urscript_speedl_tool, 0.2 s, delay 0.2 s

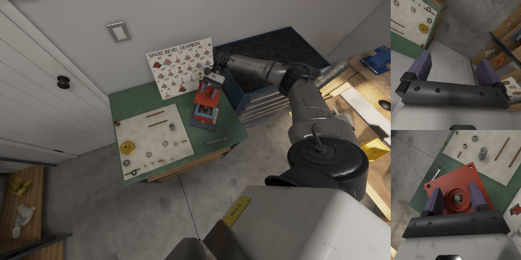R 66 568 439, -38 67 -64, -86 -1 50, 54. L -510 195 -105, 0 100 0, -71 0 -71, 94. Base. Head -45 68. Camera 1627, 0 93 37, 100 0 0

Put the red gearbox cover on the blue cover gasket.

speedl(in_tool([-0.092, 0.001, 0.081, 0.00, 0.00, 0.00]), a=5) # right
rq_move(130) # right
speedl(in_tool([0.000, 0.000, 0.000, 0.00, 0.00, 0.00]), a=5) # left
rq_move(0) # left
set_base([0.000, 0.000, 0.00])
set_head([0.00, 0.00])
